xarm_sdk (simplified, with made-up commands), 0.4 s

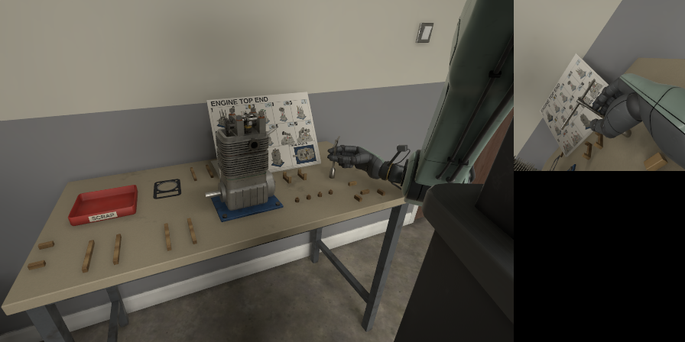R 662 17 847, -1 100 0, 100 1 0, 19, tips 19 37 149, 31 75 150, 8 75 150, -13 48 80. Base. Camera -214 221 1218, 89 7 -45, 8 -100 -1
arm.set_servo_cartesian([662.2, 17.4, 846.8, -9.2, -90.0, -80.1])
arm.set_gripper_position(139)
arm.move_thumb(19.5, 37.5, 149.0)
arm.move_index(31.2, 75.3, 150.3)
arm.move_middle(8.3, 75.4, 149.7)
arm.move_ring(-13.4, 48.2, 79.7)
base.move(0.0, 0.0, 0.0)

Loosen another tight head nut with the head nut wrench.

arm.set_servo_cartesian([664.5, 7.8, 847.0, 167.5, -90.0, -256.8])
arm.set_gripper_position(141)
arm.move_thumb(19.6, 37.4, 149.0)
arm.move_index(31.1, 74.8, 149.9)
arm.move_middle(8.0, 75.0, 150.5)
arm.move_ring(-13.4, 48.4, 79.5)
